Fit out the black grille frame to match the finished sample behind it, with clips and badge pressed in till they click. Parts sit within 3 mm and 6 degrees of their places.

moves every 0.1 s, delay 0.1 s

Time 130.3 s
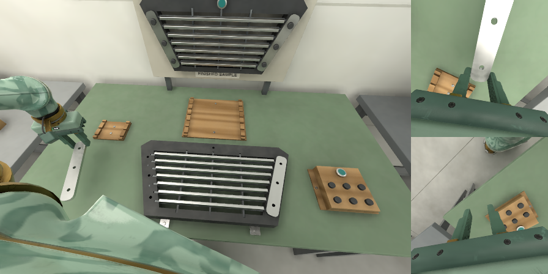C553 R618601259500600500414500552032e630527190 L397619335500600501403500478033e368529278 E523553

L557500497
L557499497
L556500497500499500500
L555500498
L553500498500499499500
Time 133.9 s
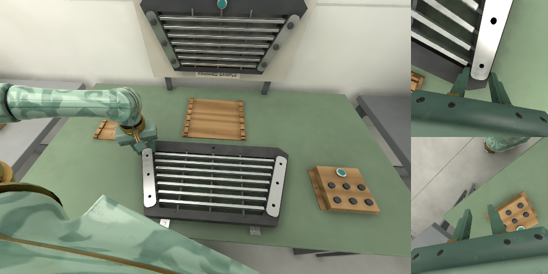C553 R618601259500600500414500552032e630527190 L449624333501600502403501475038e383549306 E523553

L501470494500503500500
L502478494500508500500
L501484493500513500540
L501487492499516501540
L502487490499516501540
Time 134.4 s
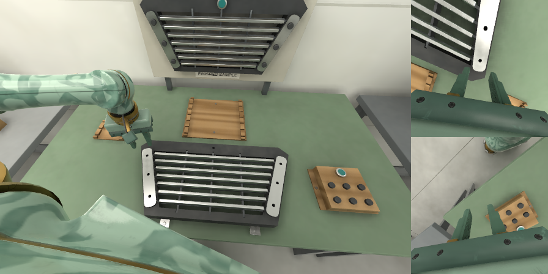C553 R618601259500600500414500552032e630527191 L450610329502600502401502488056e381545304 E523553

L503488490500515500538
L501491492500512500500
hold
L500499499
hold
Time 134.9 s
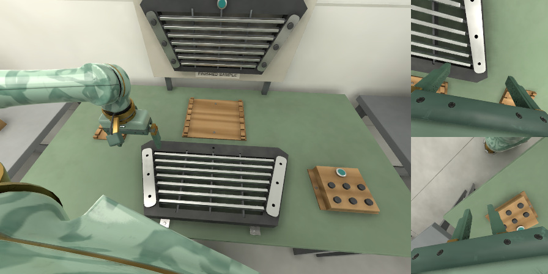C553 R618601259500600500414500552032e630527191 L450606326501600502400501508109e381544303 E523553

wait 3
L500499499
hold
hold
L500500500
hold
hold
B498501507
B494504520
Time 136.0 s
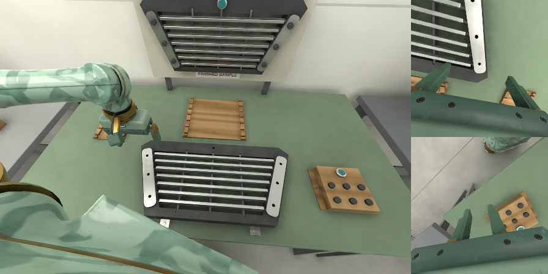C553 R618601259500600500414500552032e630527191 L451606326501600501400501508109e381544304 E523553

B490507535
B486510548
B482512560
B480514569
B479515574
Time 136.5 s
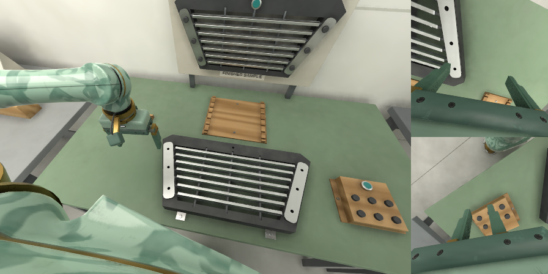C553 R617601259500600500414500552032e629527190 L450606326501600501400501508109e381544303 E523553

B477515576
B477515575
B479514569
B483512560
B486510549
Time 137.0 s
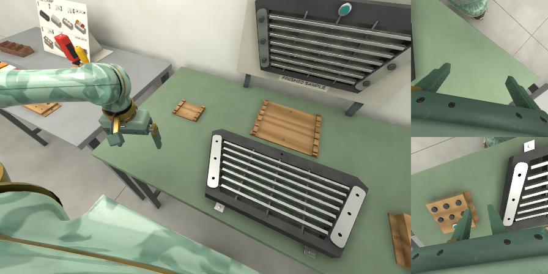C553 R618601259500600500414500552032e630527191 L451606326501600501400501508109e381544304 E523553

B490507536
B494504520
hold
hold
hold
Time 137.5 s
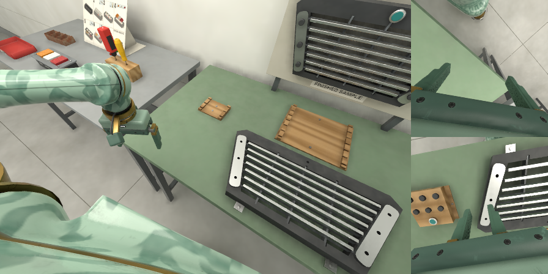C553 R618601259500600500414500552032e630527191 L451606326501600502400501508109e381544304 E523553

hold
hold
E494500
E473500
E442500
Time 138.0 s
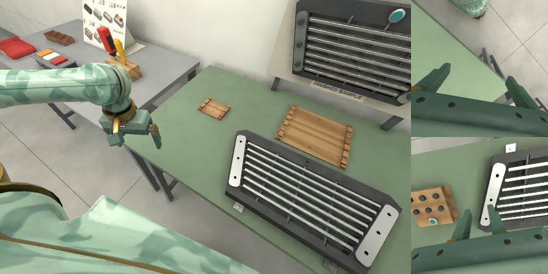C553 R617601260500600500414500552032e630527191 L450606326501600501400501507109e381544303 E523553

E407500
E377500
E357500
E348500
E352500
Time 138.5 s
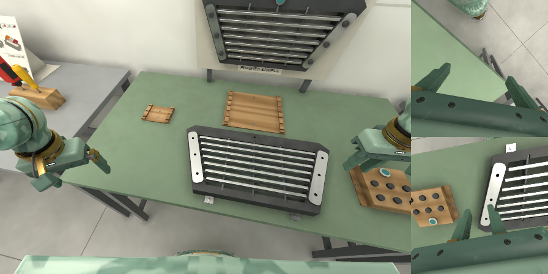C553 R593601310500600500400500507032e635527254 L414606294500600502408501462109e362544242 E496553

E369500
E397500
E433500
hold
hold
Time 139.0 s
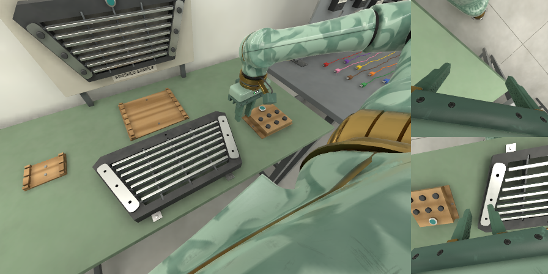C553 R527601351500600500416500446032e594527332 L395606230499600502450501414109e384544158 E459553

hold
hold
hold
hold
R508504504500501500500
R518509509
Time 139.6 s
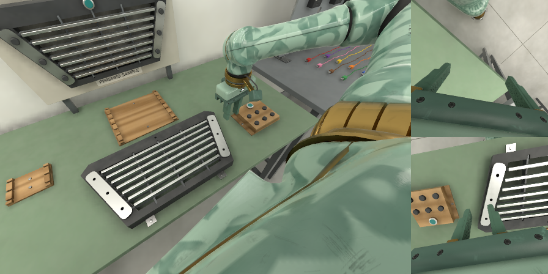C553 R522601353500600500419500442032e590527337 L395606225499600502454501411109e388544152 E456553

R528516514500502500500e526566479
R534520517500503500500e524577471
R539524519500503500500e519565467
R542525519501503499500e513546469
R541524518501503498500e509533473
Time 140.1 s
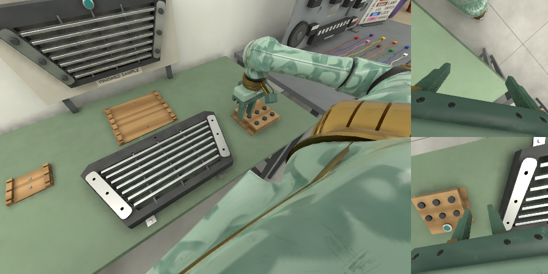C553 R538611360498600499416498445032e600556325 L395606225499600502454501411109e388544152 E456553

R537522517500503498500e505525479
R530519514501502498500
R522515510502501497500
R512509505502500497500
R504503502
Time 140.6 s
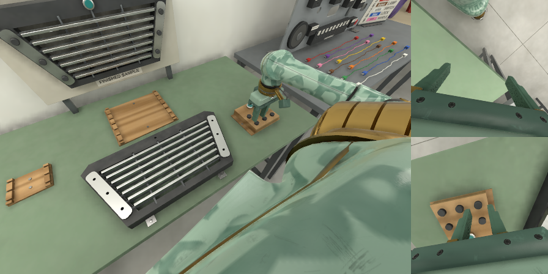C553 R553621367501600500415501448032e603569315 L395606225499600502454501411109e388544152 E456553

hold
hold
R500506500500500501500
R500512500499500502500
R500516500499500502500
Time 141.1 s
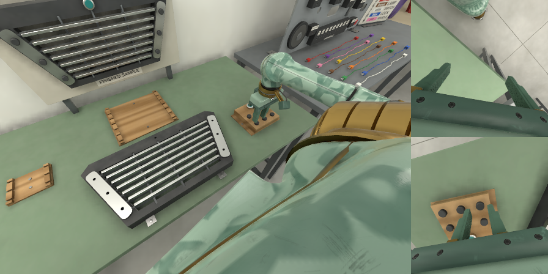C553 R554623367502600500415501448032e602569314 L395606225499600502454501411109e388544152 E456553

R500515500
R500510500
hold
R500501500
R500500500500500500468
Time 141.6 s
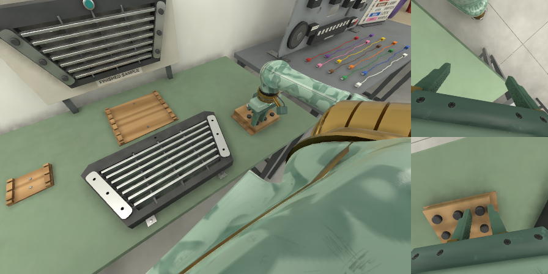C553 R554629367500600499415500448032e601573313 L395606225499600502454501411109e388544152 E456553

hold
hold
hold
R500498500
R500492500
R500483500
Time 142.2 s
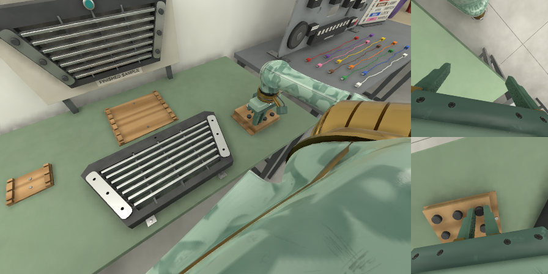C553 R553628367500600499415500448018e601573313 L395606225499600502454501411109e388544152 E456553

R500475499
R497472499
R481475500e497480518
R464481501
R459489501
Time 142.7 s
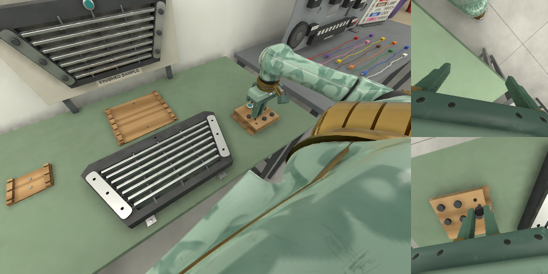C553 R546615368501600500415500448018e601562322 L395606225499600502454501411109e388544152 E456553

R464496500
R469499500e484484522
R468500501500501502500e479514515
R459500501e470533514
R453501501e461535516
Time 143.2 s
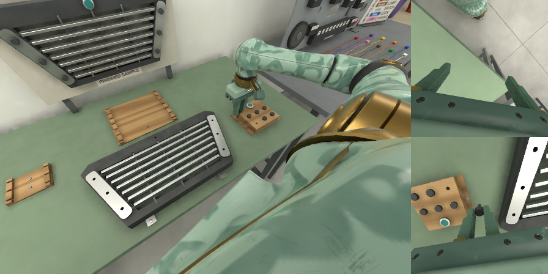C553 R530614368500600499414500448018e594556331 L395606225499600502454501411109e388544152 E456553

R455502502
R461504501501499500500
R470506501502500499500
R478506500502500498500
R489504500
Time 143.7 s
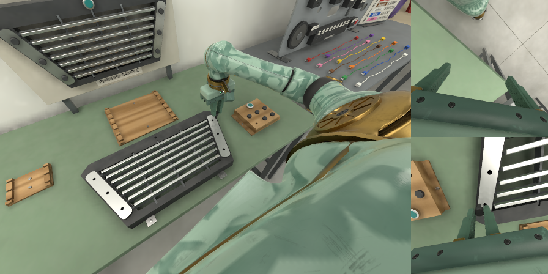C553 R510616369502600500415502448018e575570338 L395606225499600502454501411109e388544152 E456553

R496501500
hold
hold
hold
R500503499499500501500
R500505499498500502500
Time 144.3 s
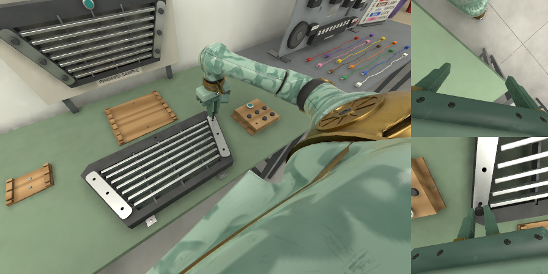C553 R508617369502600501415503448018e572572339 L395606225499600502454501411109e388544152 E456553

R500506499499500502500
R500505500
R500505499
R500505500
R500506500
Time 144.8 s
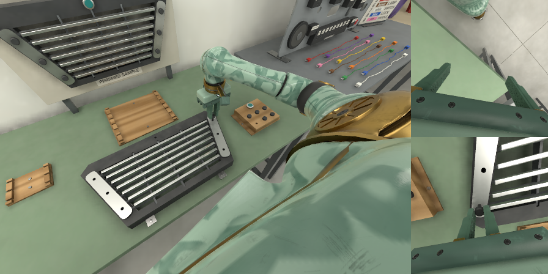C553 R508620368500600499415500448018e573573338 L395606225499600502454501411109e388544152 E456553

R500506500
R500506500
R500505500
R500505499
R500504499
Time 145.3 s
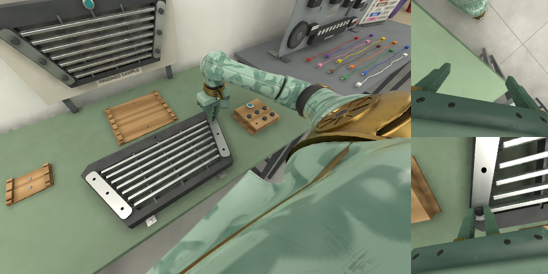C553 R508623369500600499415500448018e572575337 L395606225499600502454501411109e388544152 E456553

R501504500
R500504500
R500504500
R500505500
R500507500e499506496
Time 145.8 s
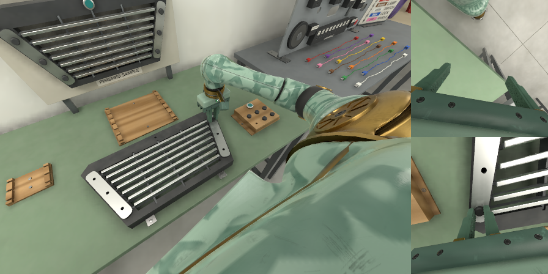C553 R508624369500600500415500448018e572576337 L395606225499600502454501411109e388544152 E456553

R500508500e499507496
R501510500
R500510500
R500501500
hold
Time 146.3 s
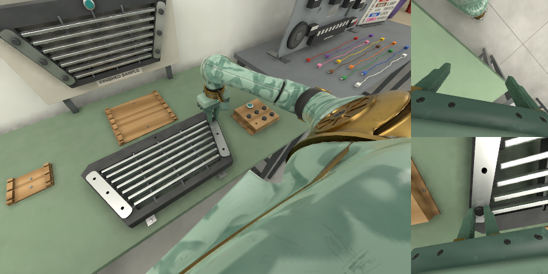C552 R508625369500600500415500448018e572577336 L395606225499600502454501411109e388544153 E456553

hold
hold
hold
hold
R499499500
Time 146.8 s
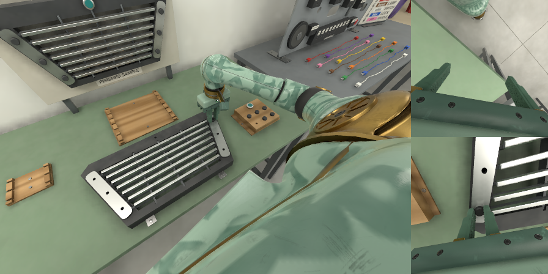C553 R508625369500600499415500448018e572576336 L395606225499600502454501411109e388544152 E456553

R499498500
hold
hold
R500499500
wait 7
R500500500500500500510
R500500500500500500506
hold
hold
hold
